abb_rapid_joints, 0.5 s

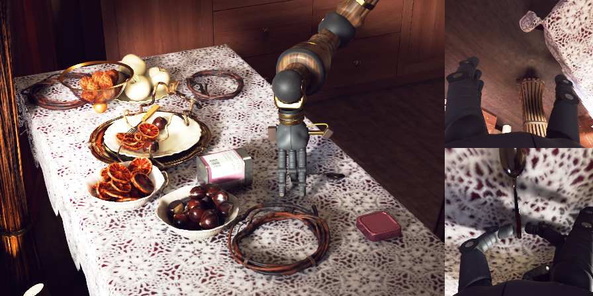R joints 0 35 92 41 -90 -13, 447 -426 3, 2 11 -99, 97 25 5, 18, tips 0 -19 129, 23 100 131, 0 17 130, -23 101 131. L joints 50 0 59 0 -109 90, 699 238 194, 0 0 -100, 0 -100 0, 126, tips 0 76 145, 23 -74 147, 0 -74 147, -23 -74 147. Torso joints 796. Camera 1909 57 931, -79 -37 -48, -41 91 -2
T_ROB_R: MoveAbsJ [-0.5,34.6,91.9,41.0,-89.6,-13.5], vmax, fine, tool0;
T_ROB_R: g_MoveTo 18.0;
T_ROB_R: Set_thumb [0.0,-18.7,128.7];
T_ROB_R: Set_index [23.0,100.3,131.3];
T_ROB_R: Set_middle [0.0,17.0,130.5];
T_ROB_R: Set_ring [-23.0,100.7,131.0];
T_ROB_L: MoveAbsJ [50.4,0.2,59.0,0.1,-109.4,90.0], vmax, fine, tool0;
T_ROB_L: g_MoveTo 126.1;
T_ROB_L: Set_thumb [0.0,75.8,144.9];
T_ROB_L: Set_index [23.0,-74.1,146.5];
T_ROB_L: Set_middle [0.0,-74.1,146.5];
T_ROB_L: Set_ring [-23.0,-74.1,146.5];
Set_torso [796.4];

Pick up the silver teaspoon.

T_ROB_R: MoveAbsJ [-0.7,34.8,91.9,41.2,-89.4,-13.4], vmax, fine, tool0;
T_ROB_R: g_MoveTo 2.6;
T_ROB_R: Set_thumb [0.0,-12.5,128.7];
T_ROB_R: Set_index [23.0,102.4,129.1];
T_ROB_R: Set_middle [0.0,7.5,130.5];
T_ROB_R: Set_ring [-23.0,103.1,128.6];
T_ROB_L: MoveAbsJ [50.4,0.0,59.0,0.0,-109.4,90.0], vmax, fine, tool0;
